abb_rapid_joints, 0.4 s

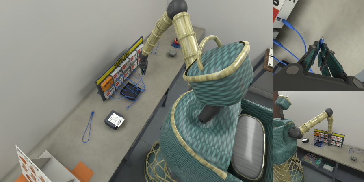R joints 136 35 -11 108 -48 -24 80, 625 -543 879, 2 -5 -100, -93 -37 0, 11. Torso joints 710. Base. Camera 147 337 1912, 33 -49 -81, -86 -51 -4
MoveAbsJ [135.6,34.8,-10.7,108.1,-48.1,-24.0,79.9], vmax, fine, tool0;
g_MoveTo 10.5;
Set_torso [709.8];
Set_base [0.0,0.0,0.0];

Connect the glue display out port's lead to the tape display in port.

MoveAbsJ [141.9,42.2,-6.8,108.8,-58.4,-32.8,52.6], vmax, fine, tool0;
g_MoveTo 5.8;
